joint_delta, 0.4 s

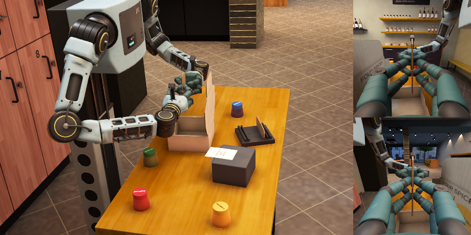R joints -16 41 -26 118 126 -54 -11, 282 -14 200, 0 100 7, 100 0 0, 0, tips 19 -5 131, 19 8 131, -19 7 131, -19 -6 130. L joints -15 43 -27 118 129 -53 -12, 283 18 199, 0 -100 7, -100 0 1, 15, tips 19 16 131, 19 -15 131, -19 -15 131, -19 15 131. Torso joints 791. Base. Camera 698 -1372 791, -28 85 -44, 96 28 -8

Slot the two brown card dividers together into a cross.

Rt500514493i500478488m500479488r500520489 L504498495499497503501490t500495500i500505500m500505500r500495500 B500500500
